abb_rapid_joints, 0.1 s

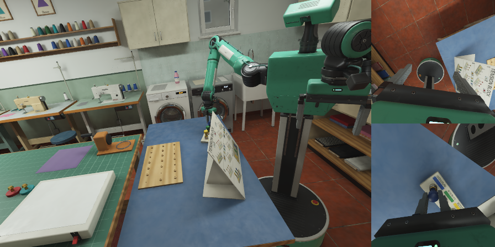R joints 53 137 -119 134 -111 33 16, 34 -553 906, 0 0 -100, 27 96 0, 26. L joints 112 20 -93 83 -70 97 -117, 609 51 1253, 0 0 -100, 0 -100 0, 110. Torso joints 709. Base. Camera 1142 -34 1511, -75 -50 -44, -50 86 -12
T_ROB_R: MoveAbsJ [52.7,136.9,-118.7,133.6,-111.3,32.6,16.4], vmax, fine, tool0;
T_ROB_R: g_MoveTo 25.9;
T_ROB_L: MoveAbsJ [112.0,20.3,-93.3,82.7,-70.1,96.9,-117.0], vmax, fine, tool0;
T_ROB_L: g_MoveTo 110.0;
Set_torso [709.3];
Set_base [0.0,0.0,0.0];

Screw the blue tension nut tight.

T_ROB_R: MoveAbsJ [53.4,137.0,-118.6,133.8,-111.8,33.5,45.3], vmax, fine, tool0;
T_ROB_R: g_MoveTo 0.1;
Set_base [0.1,0.0,0.0];
